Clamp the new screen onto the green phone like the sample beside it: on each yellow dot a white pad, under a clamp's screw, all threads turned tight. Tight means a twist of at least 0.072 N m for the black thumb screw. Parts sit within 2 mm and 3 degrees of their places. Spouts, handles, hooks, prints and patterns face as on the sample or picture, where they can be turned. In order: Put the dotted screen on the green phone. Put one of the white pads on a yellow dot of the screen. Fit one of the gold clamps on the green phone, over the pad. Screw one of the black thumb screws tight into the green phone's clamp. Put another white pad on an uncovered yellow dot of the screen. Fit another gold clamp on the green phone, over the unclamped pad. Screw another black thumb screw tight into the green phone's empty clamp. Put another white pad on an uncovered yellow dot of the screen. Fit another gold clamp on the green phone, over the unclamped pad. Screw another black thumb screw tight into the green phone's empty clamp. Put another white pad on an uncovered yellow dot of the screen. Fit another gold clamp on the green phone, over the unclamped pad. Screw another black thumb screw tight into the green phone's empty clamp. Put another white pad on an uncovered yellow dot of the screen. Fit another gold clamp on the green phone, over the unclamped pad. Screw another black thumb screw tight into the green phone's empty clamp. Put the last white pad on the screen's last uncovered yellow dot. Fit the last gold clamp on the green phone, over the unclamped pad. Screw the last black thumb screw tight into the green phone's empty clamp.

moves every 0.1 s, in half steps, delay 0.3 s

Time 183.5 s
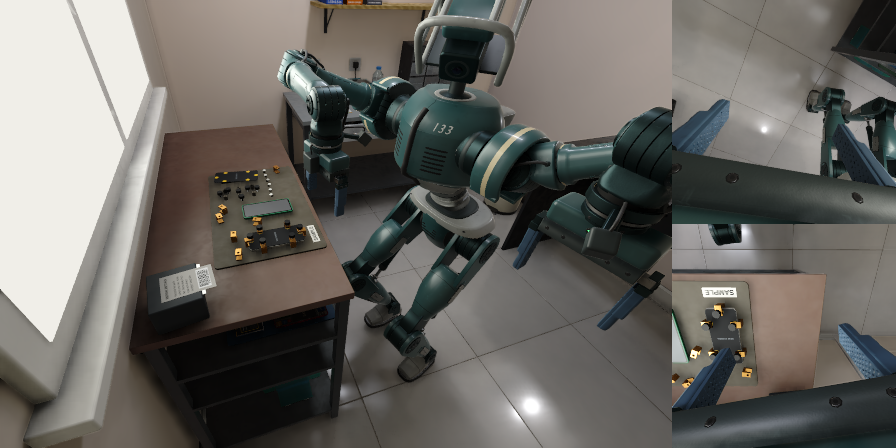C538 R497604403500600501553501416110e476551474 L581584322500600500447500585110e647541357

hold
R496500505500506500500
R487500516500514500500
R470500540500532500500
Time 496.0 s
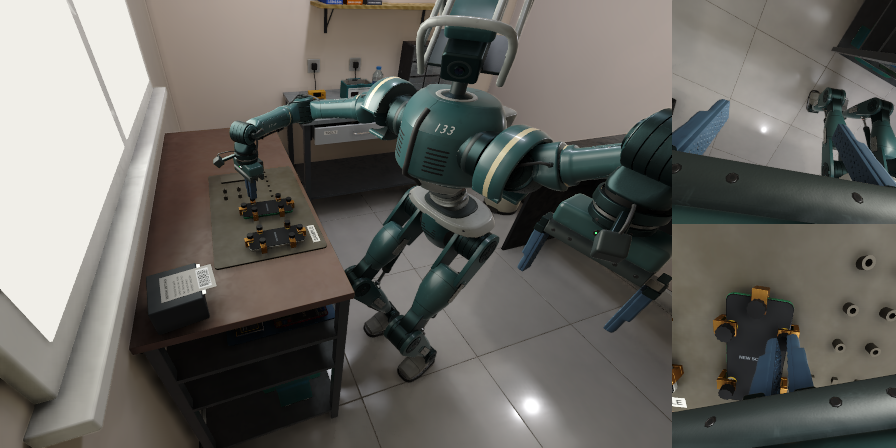C538 R437650473500600499446501584009e474598538 L583584322500600500446500584110e647541357

R502528504504624495500
R502528504503626497500
R502528504503626497500
R502528504504624495500
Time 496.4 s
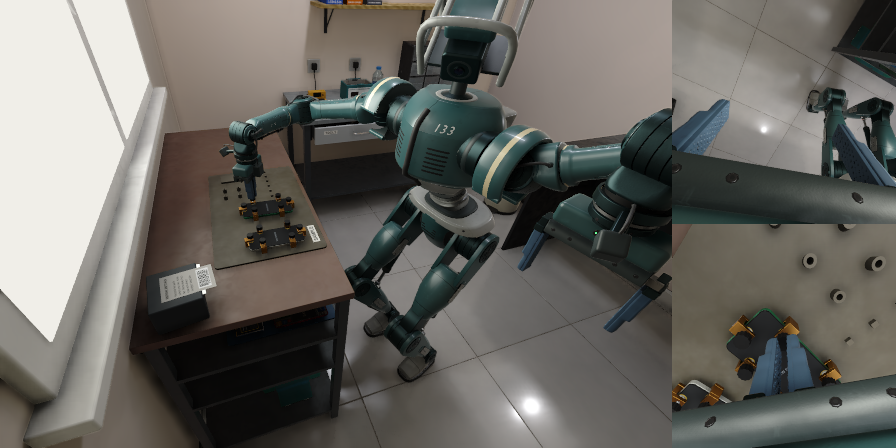C538 R437650473501600500533500595009e474599537 L583584322500600500446500584110e647541357

R502528504502606494500
R502524504503586497500
R500512503503552497500
R500498500
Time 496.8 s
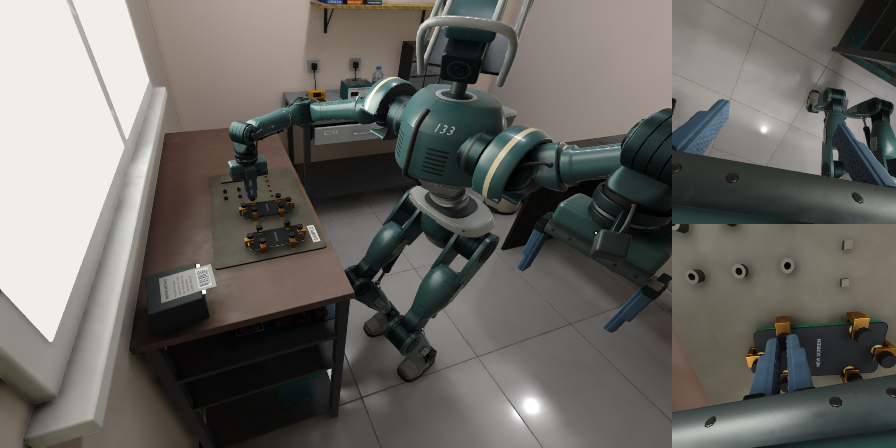C538 R437650473501600500594500534009e475601537 L583584322500600500446500584110e647541357

R500494500
hold
hold
hold
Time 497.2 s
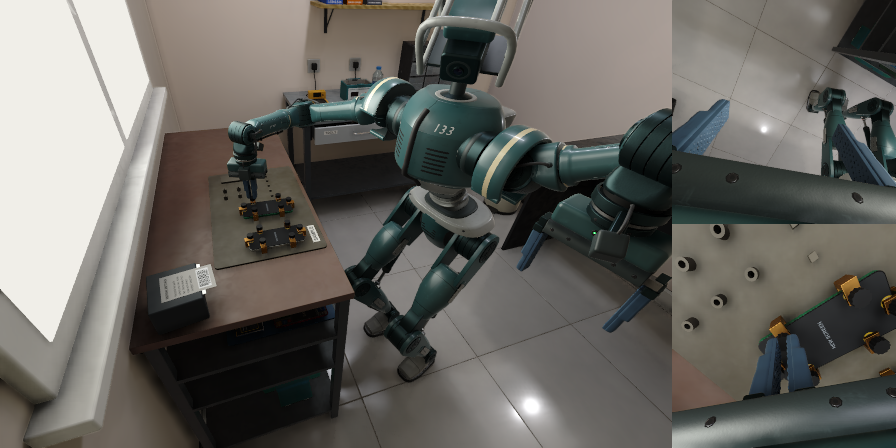C538 R437650473502600500600498494009e475601536 L582584322500600500446500584110e647541357

R498500499500468500500
R498500499499432502500
R500500500499404502500
R500502500497388500500
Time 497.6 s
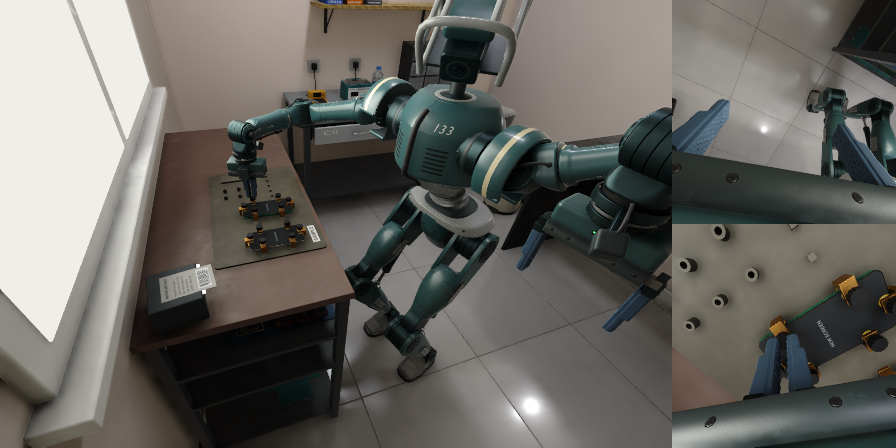C538 R437649473502600500600498494009e474601536 L582584322500600500446500584110e647541357

R500502500497380500500
R500500500499378502500e499488504
R500500500497378503500
R500500500497378500500
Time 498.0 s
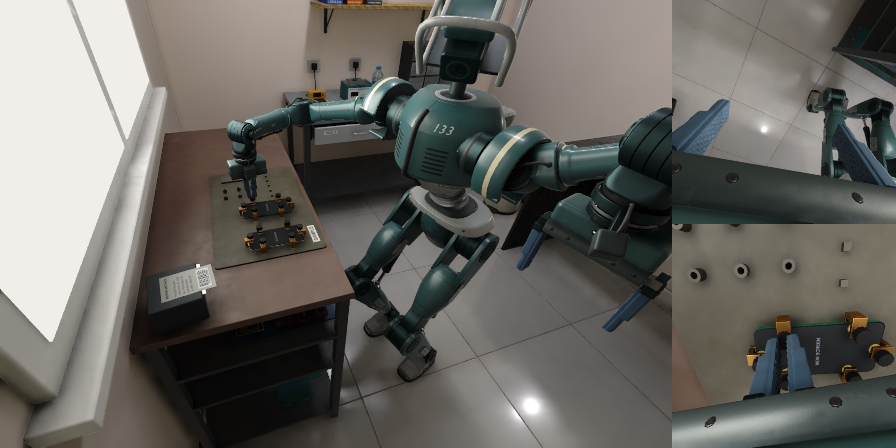C538 R437649473502600500584498555009e474600536 L582584322500600500446500584110e647541357

R500500500499378502500
R500500500499378502500
R500500500499376502500
R500500500497378500500
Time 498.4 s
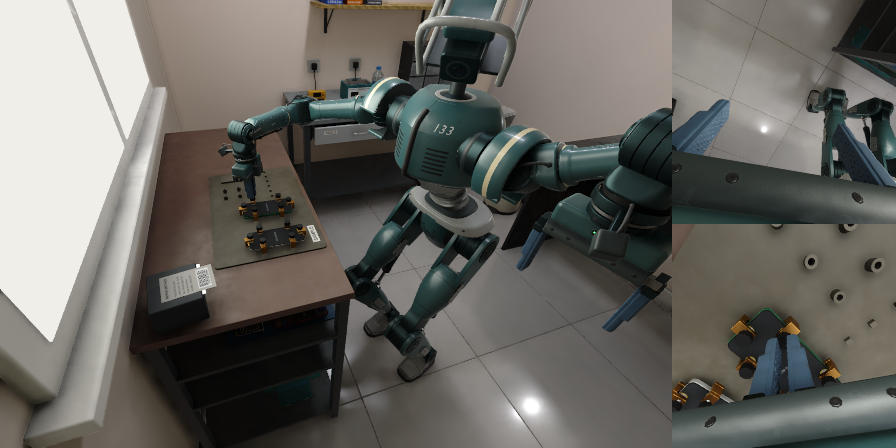C538 R437649473502600500510500600009e474598537 L582584322500600500446500584110e647541357

R500500500497378500500
R500500500497376500500
R500502500497376500500
R500502500496378502500
